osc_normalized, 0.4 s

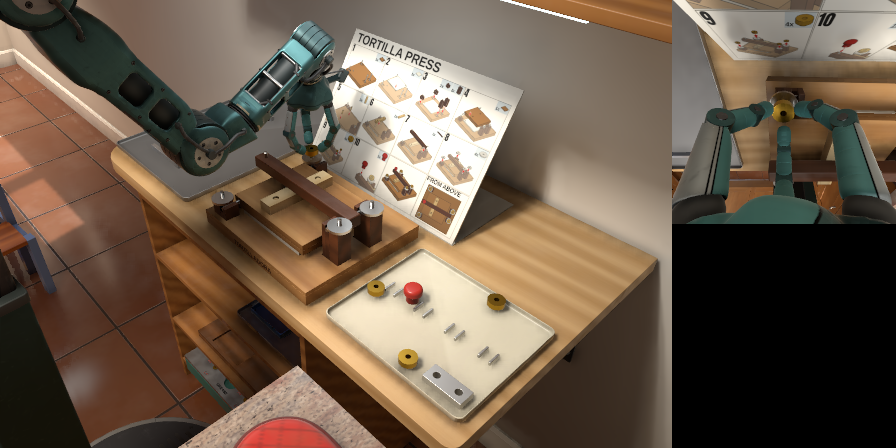R 568 12 99, 0 -1 -100, -56 -83 1, 30, tips 0 -23 152, 20 12 153, -20 12 153. Base. Camera -172 -780 723, 57 55 -61, 69 -72 -1

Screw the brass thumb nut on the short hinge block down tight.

[-0.128, 0.016, 0.023, 0.019, -0.004, 0.000, 0.59, 0.000, 0.000, 0.000, 0.000, 0.000, 0.000, 0.000, 0.000, 0.000, 0.000, 0.000, 0.000]
